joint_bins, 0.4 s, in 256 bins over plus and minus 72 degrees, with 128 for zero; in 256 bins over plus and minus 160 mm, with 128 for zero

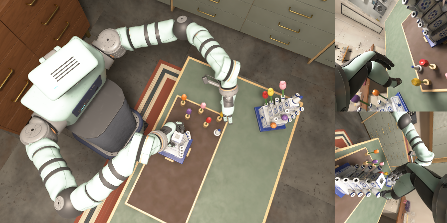R joints 116 49 -59 88 128 -80 -11, 534 20 273, 44 5 -90, -11 99 0, 41, tips 12 12 105, 18 66 106, 3 66 105. L joints 102 65 -58 75 123 -85 0, 646 215 202, 19 13 -97, -55 83 0, 37, tips 13 -15 104, 18 -64 105, 4 -65 105. Torso joints 149. Base. Camera 590 -129 1102, -15 25 -96, 86 52 0

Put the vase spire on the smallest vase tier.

126 151 123 145 122 130 147 130 128 128 128 128 128 128 128 128 128 121 119 125 125 121 138 130 81 128 125 128 128 131 128 128 129 128 127 128 128 128
